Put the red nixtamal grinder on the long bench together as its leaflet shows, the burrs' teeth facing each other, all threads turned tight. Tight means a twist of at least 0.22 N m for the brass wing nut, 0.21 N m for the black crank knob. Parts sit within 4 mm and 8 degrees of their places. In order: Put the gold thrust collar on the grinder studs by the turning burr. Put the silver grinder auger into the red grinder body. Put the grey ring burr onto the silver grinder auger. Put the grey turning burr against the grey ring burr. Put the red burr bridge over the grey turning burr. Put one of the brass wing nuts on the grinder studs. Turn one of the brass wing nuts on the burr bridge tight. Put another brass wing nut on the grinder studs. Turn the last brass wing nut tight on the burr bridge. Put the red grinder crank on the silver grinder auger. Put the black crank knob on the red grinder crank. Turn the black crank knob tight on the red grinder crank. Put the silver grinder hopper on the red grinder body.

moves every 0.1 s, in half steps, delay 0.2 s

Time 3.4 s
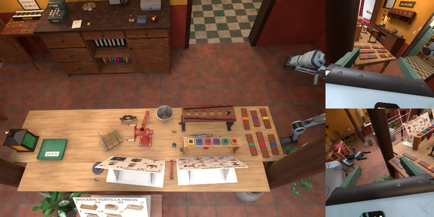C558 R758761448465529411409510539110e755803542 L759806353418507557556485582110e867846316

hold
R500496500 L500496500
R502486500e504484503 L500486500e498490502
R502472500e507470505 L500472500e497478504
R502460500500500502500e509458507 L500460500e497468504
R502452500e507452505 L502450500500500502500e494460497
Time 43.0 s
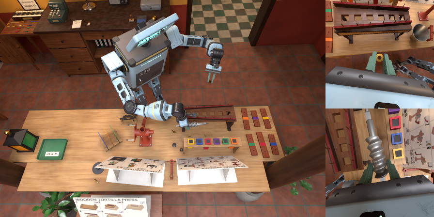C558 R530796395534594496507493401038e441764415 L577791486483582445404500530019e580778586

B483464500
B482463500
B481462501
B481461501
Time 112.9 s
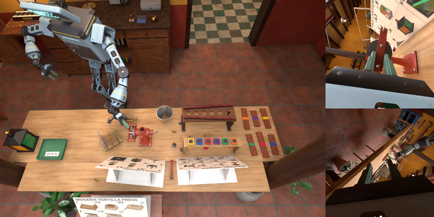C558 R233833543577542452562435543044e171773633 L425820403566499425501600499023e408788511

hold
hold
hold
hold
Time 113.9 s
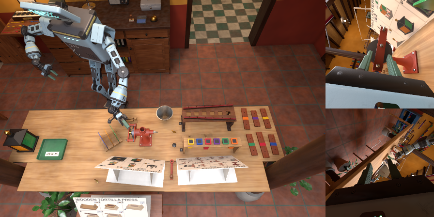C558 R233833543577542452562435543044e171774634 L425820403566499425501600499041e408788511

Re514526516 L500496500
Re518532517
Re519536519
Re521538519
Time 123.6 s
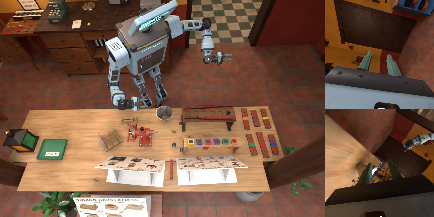C558 R454833469584542535501435576044e374829516 L641816577599498510502600501041e580770632

R529484466489498508500
R546476448482496511500
R558472436476494515497
R566468427473494516500e556482399
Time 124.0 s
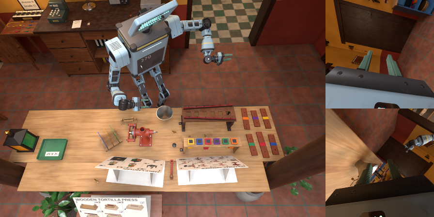C558 R457831465582546534502438579044e375829511 L641816577599498510502600501041e580770632

R568470423473496518500e563476402
R568480421471496518500e564468409
R571488420469494518500e565462415
R571500418469494518500e566460425
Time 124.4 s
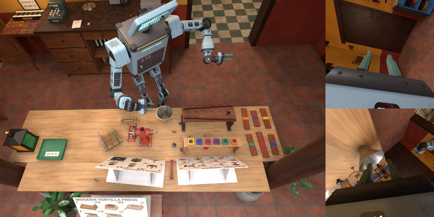C558 R470825450575561528505454589041e386825490 L641816577599498510502600501041e580771632

R571512418471494518500e568458437
R571522420471494518500
R570530422471494518500
R566538425471494516500
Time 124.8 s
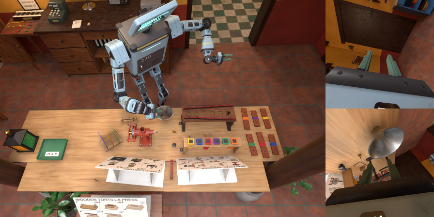C558 R485825432564575516505475597041e401816473 L641816577599498510502600501041e580771632

R561540432474496514500
R548548453482498509500
R532554475489498504500
R518548491
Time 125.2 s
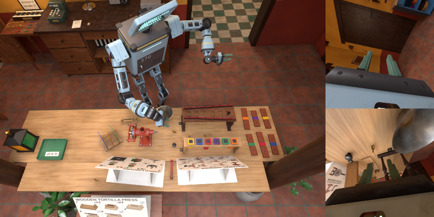C558 R499832416554584503502495600041e415807465 L641816577599498510502600501041e580771632

R510536498
R506522501
R502512502
hold
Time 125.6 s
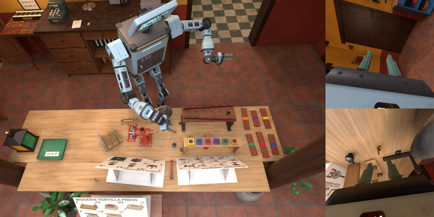C558 R504842412552586499501500600041e420806465 L641816577599498510502600501041e580770632

R500502500
hold
hold
R508520501500500502500
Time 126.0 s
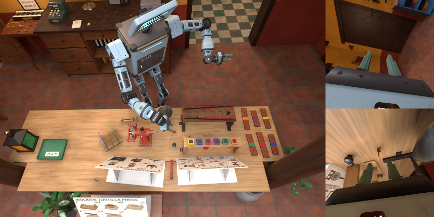C558 R504843413552585499501500600041e420806465 L641816577599498510502600501041e580770632

R514540502
R518550503
R518550501500502500500
R516544502
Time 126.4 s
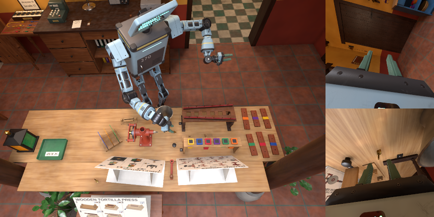C558 R506849413551586499501500600041e422806466 L641816577599498510502600501041e580770632

R512536500
R510530500500500500500
R506526501
R504516501
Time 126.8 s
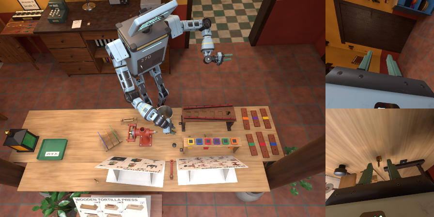C558 R509858413551586499502500600041e426807467 L641816577599498510502600501041e580770632

hold
R500500500
R498500502500500500460
hold
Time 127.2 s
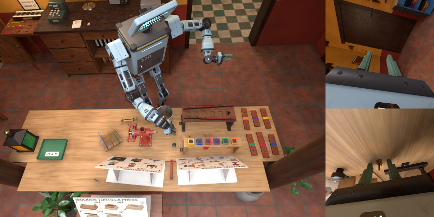C558 R510860413551586499502500600041e428806468 L641816577599498510502600501041e580770632

R500500500
hold
hold
hold
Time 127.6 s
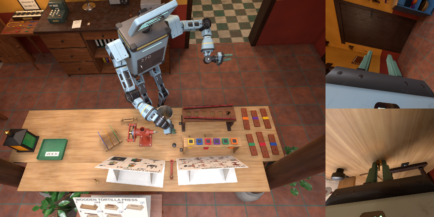C558 R510861413551586499502500600014e427806468 L641816577599498510502600501041e580770632

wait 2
R502478498
R502452498
R498424498498496498500
R492408501496492497500
R482398499491486495500e474494484
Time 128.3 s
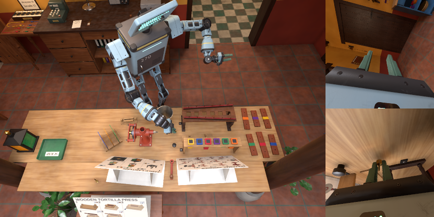C558 R510856413551586499502500600014e427806467 L641816577599498510502600501041e580770632

R474396498487478492500e468494483
R468396499483470489500
R464396499480466487500
R462396498478464487500
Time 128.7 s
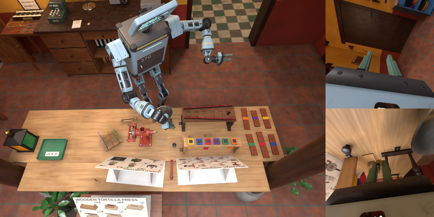C558 R507835413555584499492507599014e421805464 L641816577599498510502600501041e580771632

R460398500476464486500
R456400499472462488500
R452406499468460487500
R450414497464460486500
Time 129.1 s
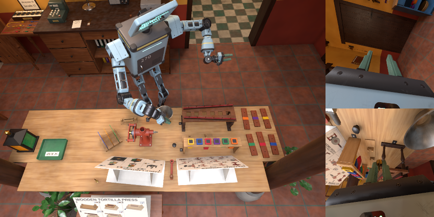C558 R499812413562578500469525592014e411801459 L641816577599498510502600501041e580770632

R450422497460462486500
R450434497459464488500e456490493
R450444497457464488500
R450454498457466489500
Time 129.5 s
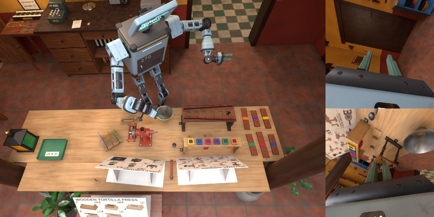C558 R488793412570572499449551569014e401796455 L641816577599498510502600501041e580770632

R450458498455466489500
R450466497455468489500
R450472497453468491500
R450476497453470493500
